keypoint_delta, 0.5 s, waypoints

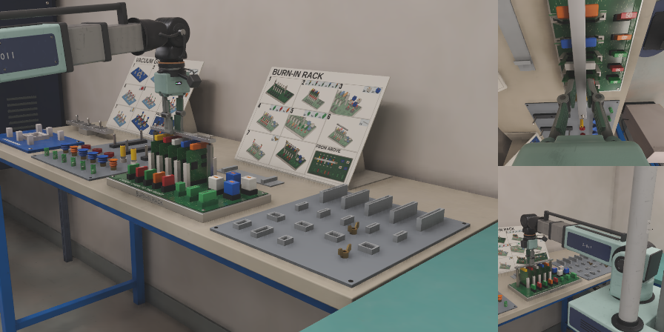R -184 252 1367, 1 100 0, -73 0 -68, 17. Base. Camera 390, 0 25 97, 100 0 0

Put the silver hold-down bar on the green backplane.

R500508500511500510489500490 B499500500
